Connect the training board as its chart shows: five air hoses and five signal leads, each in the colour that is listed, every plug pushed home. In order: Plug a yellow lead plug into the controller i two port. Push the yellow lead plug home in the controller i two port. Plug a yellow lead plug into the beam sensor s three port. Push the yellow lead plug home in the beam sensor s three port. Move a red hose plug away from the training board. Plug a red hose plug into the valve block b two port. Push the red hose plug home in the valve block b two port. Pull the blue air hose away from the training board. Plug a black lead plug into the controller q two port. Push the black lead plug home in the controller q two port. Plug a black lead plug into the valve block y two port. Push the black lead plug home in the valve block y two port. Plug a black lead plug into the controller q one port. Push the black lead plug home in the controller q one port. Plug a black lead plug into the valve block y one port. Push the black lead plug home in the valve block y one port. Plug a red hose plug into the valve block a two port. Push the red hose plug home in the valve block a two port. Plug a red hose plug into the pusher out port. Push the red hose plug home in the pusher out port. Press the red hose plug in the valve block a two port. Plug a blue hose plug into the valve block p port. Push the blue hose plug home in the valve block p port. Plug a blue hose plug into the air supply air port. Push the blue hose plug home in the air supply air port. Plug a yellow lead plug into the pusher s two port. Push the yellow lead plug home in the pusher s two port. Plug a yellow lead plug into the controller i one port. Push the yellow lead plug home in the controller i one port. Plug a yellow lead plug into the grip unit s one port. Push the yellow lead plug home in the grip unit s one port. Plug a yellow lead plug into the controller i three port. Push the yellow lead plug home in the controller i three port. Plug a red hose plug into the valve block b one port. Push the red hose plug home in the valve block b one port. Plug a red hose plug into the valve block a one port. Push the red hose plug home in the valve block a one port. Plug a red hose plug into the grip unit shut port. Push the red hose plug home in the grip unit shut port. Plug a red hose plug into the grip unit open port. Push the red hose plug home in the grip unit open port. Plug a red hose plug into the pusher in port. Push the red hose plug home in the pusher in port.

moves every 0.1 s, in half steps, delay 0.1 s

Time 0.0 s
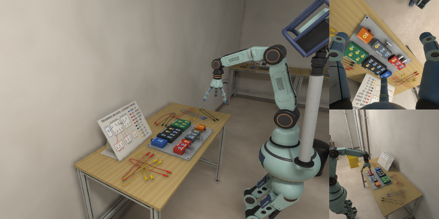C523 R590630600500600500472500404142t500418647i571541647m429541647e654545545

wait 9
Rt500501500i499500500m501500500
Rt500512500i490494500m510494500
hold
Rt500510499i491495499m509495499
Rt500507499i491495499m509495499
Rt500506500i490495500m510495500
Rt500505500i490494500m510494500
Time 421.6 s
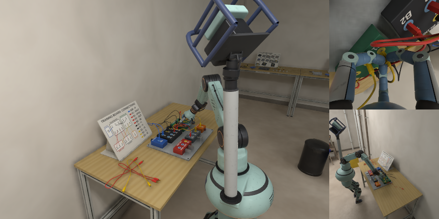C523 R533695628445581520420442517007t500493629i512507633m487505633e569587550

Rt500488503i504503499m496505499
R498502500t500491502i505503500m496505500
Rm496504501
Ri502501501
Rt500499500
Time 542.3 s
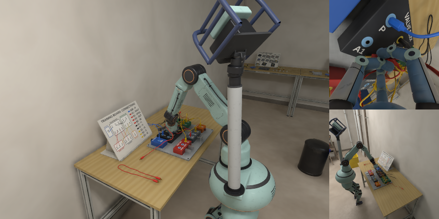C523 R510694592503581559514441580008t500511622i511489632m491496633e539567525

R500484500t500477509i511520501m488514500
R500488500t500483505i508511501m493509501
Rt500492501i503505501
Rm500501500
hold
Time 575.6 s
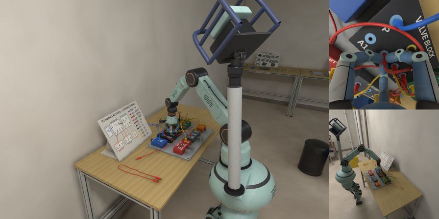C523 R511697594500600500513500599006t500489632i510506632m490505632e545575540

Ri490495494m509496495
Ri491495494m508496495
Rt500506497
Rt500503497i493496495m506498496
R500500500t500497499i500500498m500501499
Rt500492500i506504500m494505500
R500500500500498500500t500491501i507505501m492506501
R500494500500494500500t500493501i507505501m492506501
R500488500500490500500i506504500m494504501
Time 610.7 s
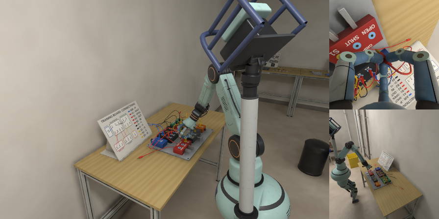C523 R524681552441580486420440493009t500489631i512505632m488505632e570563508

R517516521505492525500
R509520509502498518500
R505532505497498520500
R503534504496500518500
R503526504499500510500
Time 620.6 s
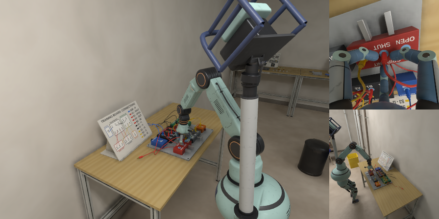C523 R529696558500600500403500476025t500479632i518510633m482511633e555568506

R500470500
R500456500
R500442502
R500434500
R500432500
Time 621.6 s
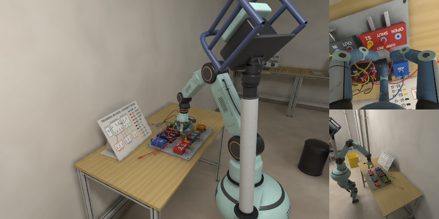C523 R529675558500600500403500476025t500479632i518510633m482511633e559559497

hold
hold
R500502500
hold
R500502500
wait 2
R498490500498518502500t500501500i499500499
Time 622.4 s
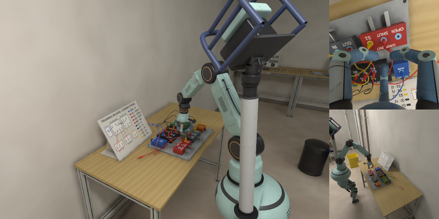C523 R529676558500600500403500476025t500479632i518510633m482511633e559559498

R492482499495540505500t500503499i496498498m504498498
R482478496493556509500t500501500i499500500m501500500
R473478492489566509500t500502499i498498499m503498498
R459482488487572508500t500500501i501500501m500500501
R445488487483574510500
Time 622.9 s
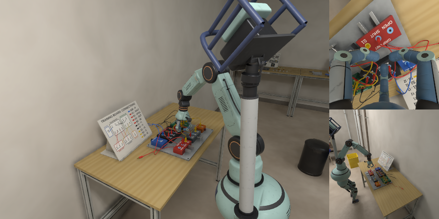C523 R524671557492600495403494522021t500482632i516509632m484509632e560558497

R434494483481576509500t500499501
R428498480479576507500
R420500477477576505500
R414502476475578505500
R412502478473576504500
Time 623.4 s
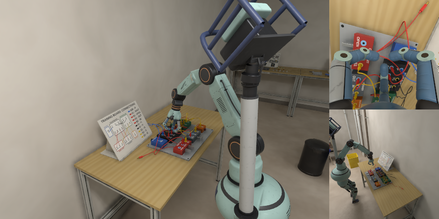C523 R504670551480597486442499581022t500481633i517509632m484510633e554561498

R412506476469576502500
R416516477469574502500
R418528477467574502500
R422540479464572499500
R428554482462572497500
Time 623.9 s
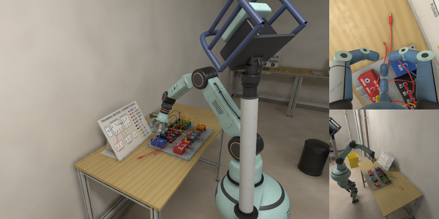C523 R483673545468592479500523597022t500481633i517509632m484510633e547567501

R439568486462570497500
R449576487462568495500
R469566492470552496500
R482556496476538497500
R490566497478534497500
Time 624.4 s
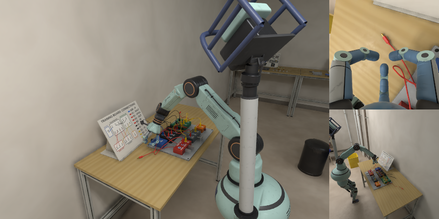C523 R467691541456585471557551564022t500481633i517509632m484510633e537583508

R494580499478536497500
R496556499484524498500
hold
hold
hold
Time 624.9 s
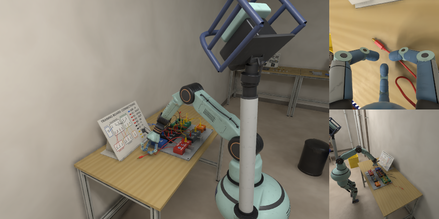C523 R466703540452582469569557544022t500481633i517509632m484510633e535590512

R487506494
R474512484502498500500
R468520480502496500500
R470524480500496500500
R480520487
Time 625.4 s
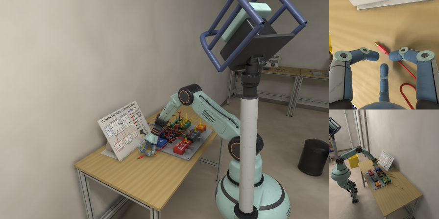C523 R460706537452582468568557546022t500481633i517509632m484510633e531594511

R489514492
R493516495
R493520495
R494514497
hold
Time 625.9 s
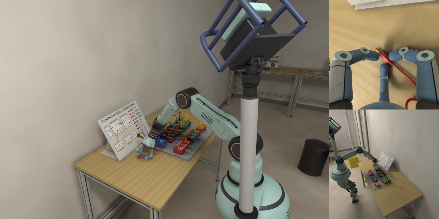C523 R457710535452582468568557546022t500481633i517509632m484509633e529597511

hold
R498504498t500505500i496499500m504498500
hold
Rt500505500i496499500m504498500
R498506500t500504500i496499500m504499500
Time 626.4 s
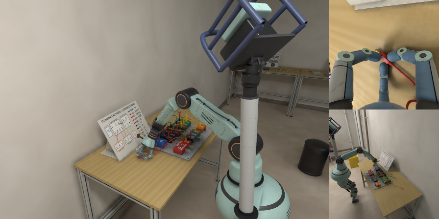C523 R457710535453582468568557546014t500485633i514507632m487507632e529597511

Rt500501499i498500499m502500499
R500506498t500502498i496499498m505499497
Ri496499498
Rt500503499i495498498m505498498
Ri494498497m506498497
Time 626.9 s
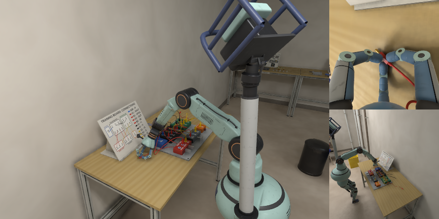C523 R457711535452582468568557546009t500488631i513506632m488505632e529597511

R498502500t500503499i493498496m507498496
R498496500i492498495
R498486498m508498495
R500470498
R500456500
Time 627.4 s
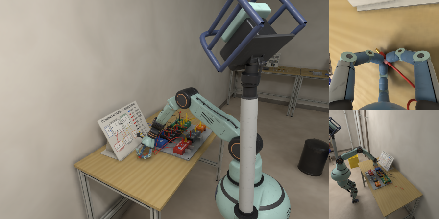C523 R457708535452582468568557546008t500490630i512506632m488505632e530595510

R500450502
R500450500
R500460500t500500501
R500474500
R500486500i491498495
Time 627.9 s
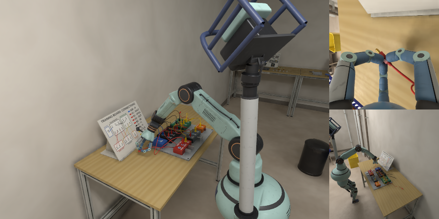C523 R457696535452582468568557546008t500491630i512506632m488505632e532588507

Rm509498494
hold
Rt500499500i492499495m509499495
R500500500502498498500m508499495
R502496498509492495500t500499501
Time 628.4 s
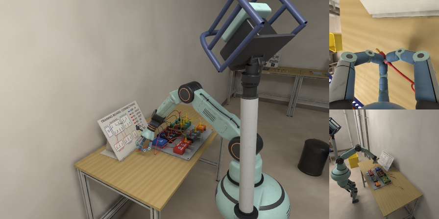C523 R457696535453582468568557546008t500490630i512506632m488505632e532587507

R502490498517484492500t500500501i491499495m510499494
R504484497526476487500t500501500i490498494m511498493
R507480495530470484500
R509476493533464482500m510499494
R509476493531458480500i491498494
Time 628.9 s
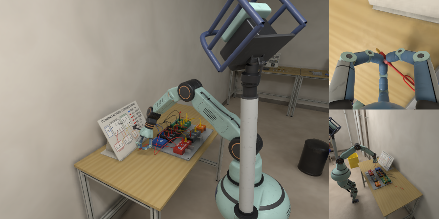C523 R459692534469593480559535573008t500490631i512506632m488505632e531582501

R513474494531454480500t500500501
R517476490529450478500
R524478487525444479500
R528478484521436481500t500499501
R537478481518428484500i491499495m509499494
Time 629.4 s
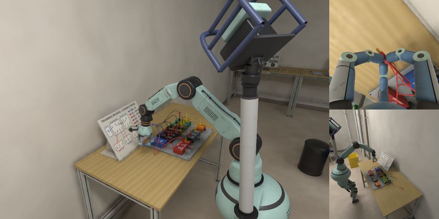C523 R465685532493600495518506598008t500490631i512506632m489505632e530576493

R545480480514426488500i492499495
R555480479507420491500
R561482482503416496500
R566486489500416498500
R567488497498422500500
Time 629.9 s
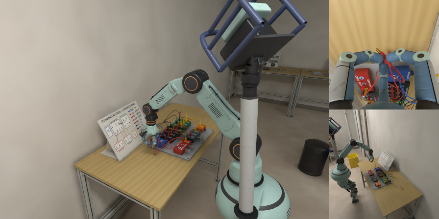C523 R479681528499600501453499588009t500489632i512506632m488505632e535567488

R568492503499428504500
R566494507499434510500
R563496511498440512500
R557498514500448514500
R552500517502454516500
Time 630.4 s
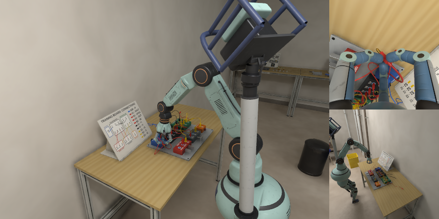C523 R497679530490599498408491539009t500489632i512506632m488505632e549557486

R548500517502460516500
R544502518502462518500t500499501
R539504521504466519500
R537504523503468521500m510500494
R537504523503470523500i491498494
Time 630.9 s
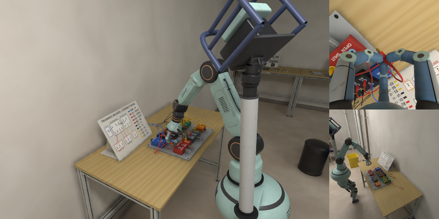C523 R509680535473596494404474506009t500489632i512506632m488505632e558555490

R535506527503472523500
R536508529505474525500
R538512533504476529500t500501500m510499494
R538514535504476533500
R536518535503482537500
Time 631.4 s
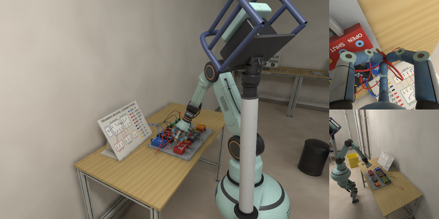C523 R518682543452587488415450484009t500489632i512506632m489505632e564558500

R534520533501488538500
R523516523500492530500
R511514512499498520500m509499494
R506520503497500520500t500499500i492498495
R504528503495500522500
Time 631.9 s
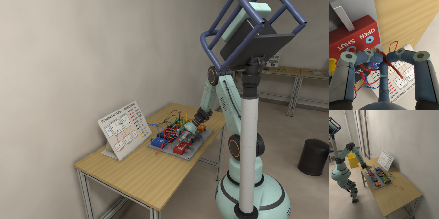C523 R523686548431571484432430479009t500489632i512506632m489505632e570567513

R504526503496500514500
R502518500t500505497i492496495m508496495
R500508498t500506496i491496494m509496494
hold
Ri491496495
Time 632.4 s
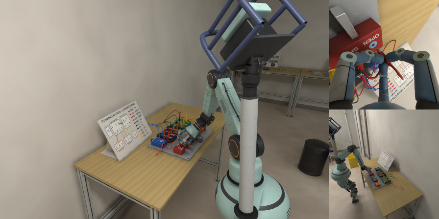C523 R523690548427567483436425480007t500491630i512506632m489505632e571572518

Rt500502499m509497494
R500500500500500502500t500501501m509497495
R500504500i492497495m508497495
R502508500501500504500t500500501
R502510500501500504500t500500501i494498496m507498496
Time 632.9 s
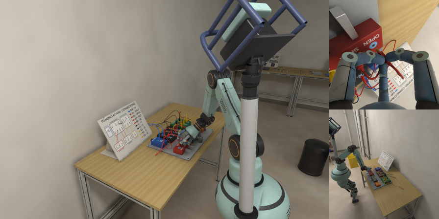C523 R523691548426565483438424480006t500492629i512505633m489505633e571573519

R502510500501500504500t500499502i495499497m506499497
R502508500i495499498m505499497
R502508500t500498502i496499498
R500508500m504499498
R500508500i497500498m504500498
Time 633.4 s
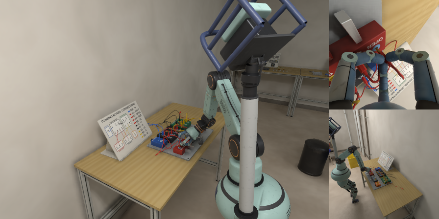C523 R523693548425564484439423480007t500491631i512505633m489505633e571575521

Rt500499501
Rt500498501i498500499m501501499
Rt500498501i497500499m501501499
Rm502501499
hold
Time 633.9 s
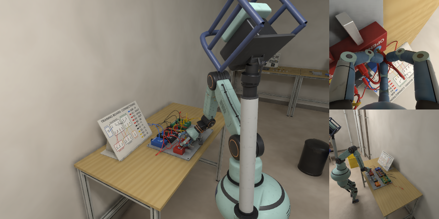C523 R523694548425564484439423480009t500489632i512506633m488506633e571575521

Ri496499499
Rm503500498
Rm504499498
Ri496499498
Ri495499498
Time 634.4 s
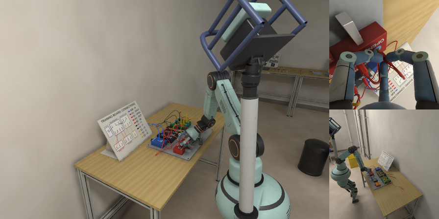C523 R523694548425564484439423480009t500489632i512506634m488506633e571575521

Rt500502500i496499498
R500500500501500490500t500505501i498499499m502500499
R500500500503500478500t500505500
R500500498506500471500t500505500m501500499
R500500498508500469500t500504496i491495494m508495494
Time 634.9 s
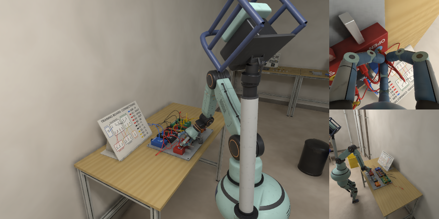C523 R524694548434574485429433478007t500494633i512506634m488507634e569571517

R500502500505500476500t500510492i482490486m517490487
R500508502t500514487i476486477m525486478
R502510502t500514489i475486476m525486477
R502512502m525486476
Rt500509495m525486475
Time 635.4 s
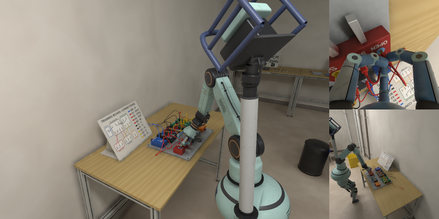C523 R524695548442580487423441476004t500503624i512507635m488507635e567569514

Rt500506498i474485475m526485475
Rt500502503m526487475
Ri474486474
Rt500501503i473486473m527487474
R506502501t500497505i477488477m523490478
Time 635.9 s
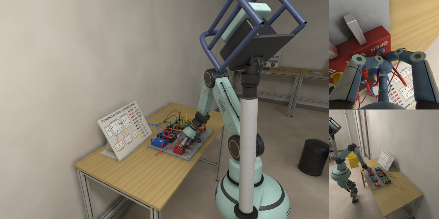C523 R523696548442580487423440476006t500508620i511505636m488503635e566570514

Rt500486509i489495488m511497489
Rt500476512i502502495m499504496
Ri506504497m495506497
Rt500477510i506505498m495507498
Rt500491503i505504500m495506500
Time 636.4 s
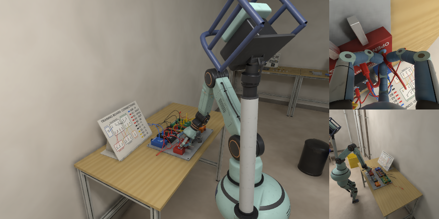C523 R524696548442581487423441477016t500486631i515508632m485508632e567569514

Rt500493502i502502500m498503500
Rt500495502m500500501
hold
R500502500t500494503i499499501
R500502500500500498500
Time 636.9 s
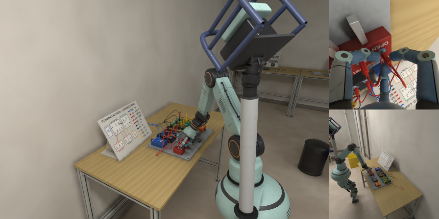C523 R524695548443581487423441476022t500483631i517510632m483510633e566569514

R500502500501500492500t500494503
R498502500505500480500t500494503
R496500497507500467500
R492498497507500461500
R492496499510500459500t500502499
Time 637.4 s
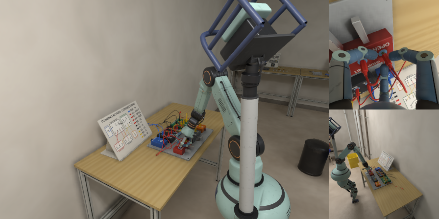C523 R524696548459591491413458474025t500477634i516509633m483510633e563566510

R494496499510500459500t500504499
R494496499510500459500t500504498
R494496501509500463500
R494498499506500469500
R498500500505500480500
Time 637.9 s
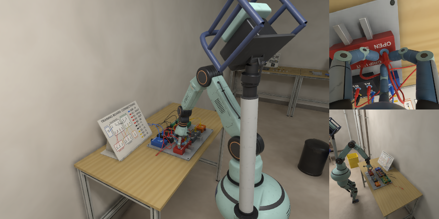C523 R523695548493600498404493472022t500480633i516509633m483510633e554564502

R500500502503500492500
hold
R500500498
hold
hold
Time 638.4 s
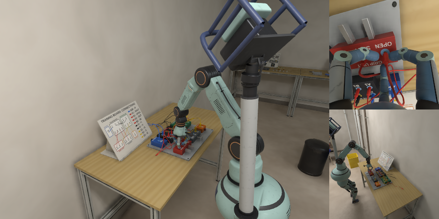C523 R523695548499600500404499472022t500481633i516509633m483510633e552565501

R498500498
R496500497
hold
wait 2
Rt500505500i495497500m505497500
hold
